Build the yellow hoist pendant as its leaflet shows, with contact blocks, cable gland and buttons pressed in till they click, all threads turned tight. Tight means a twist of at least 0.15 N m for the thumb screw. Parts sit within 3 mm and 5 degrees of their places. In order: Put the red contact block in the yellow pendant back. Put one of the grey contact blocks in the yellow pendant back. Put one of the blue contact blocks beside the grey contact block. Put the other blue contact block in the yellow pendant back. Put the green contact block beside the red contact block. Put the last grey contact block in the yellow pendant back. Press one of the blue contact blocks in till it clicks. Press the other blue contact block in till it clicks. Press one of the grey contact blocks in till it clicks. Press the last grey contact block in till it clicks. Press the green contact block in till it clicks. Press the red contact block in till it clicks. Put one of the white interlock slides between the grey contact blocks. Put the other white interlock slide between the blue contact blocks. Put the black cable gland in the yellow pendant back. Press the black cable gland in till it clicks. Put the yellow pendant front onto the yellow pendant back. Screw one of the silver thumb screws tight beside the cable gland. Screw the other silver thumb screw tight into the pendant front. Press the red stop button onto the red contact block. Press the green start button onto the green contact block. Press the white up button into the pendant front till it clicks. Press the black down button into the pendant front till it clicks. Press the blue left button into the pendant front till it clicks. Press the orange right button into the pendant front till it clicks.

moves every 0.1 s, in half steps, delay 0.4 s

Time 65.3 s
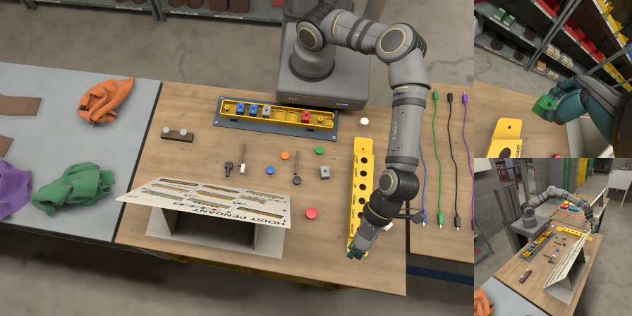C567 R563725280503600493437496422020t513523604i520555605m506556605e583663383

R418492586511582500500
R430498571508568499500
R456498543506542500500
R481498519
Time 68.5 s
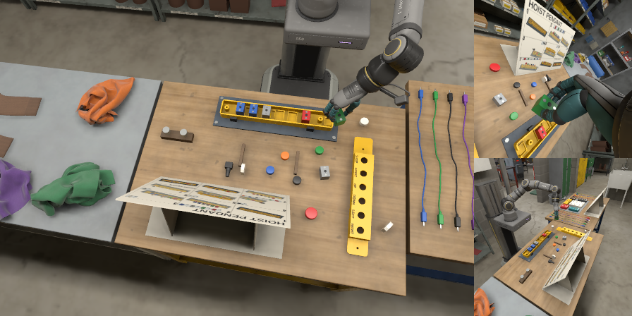C567 R555704362500600500403499475020t513523604i520555605m506556605e593658449

R498536501e500538500
R497550499e500548500
R497562499e502554499
R498560501e502554499
R498556501e502554499
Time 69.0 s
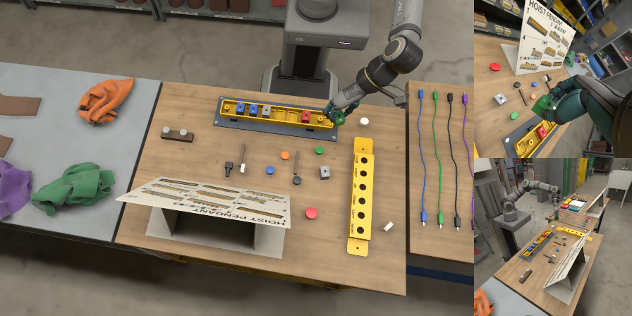C567 R555706362500600500403500475020t513523604i520555605m506556605e593660449

R498552501e500552500
R498552501e500552500
R498552501e500552500
R498552501e500554500
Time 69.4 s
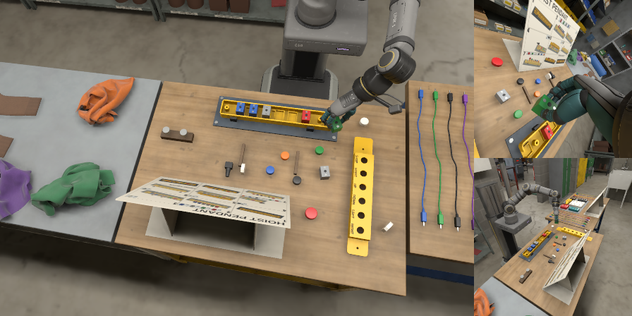C567 R555716362500600500403500475020t513523604i520555605m506556605e593668449

R497552499e500554500
R497552499e500552500
R497550499e500550500
R498548501e500548500
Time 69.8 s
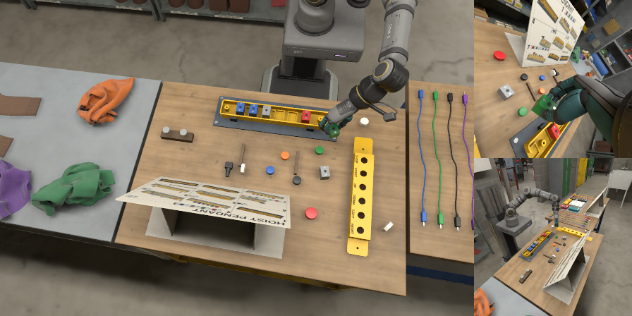C567 R555725362500600500403500475020t513523604i520555605m506556605e593677449

R498546501e500548500
R498546501e500548500
R498546501e500548500
R498540501e498548501
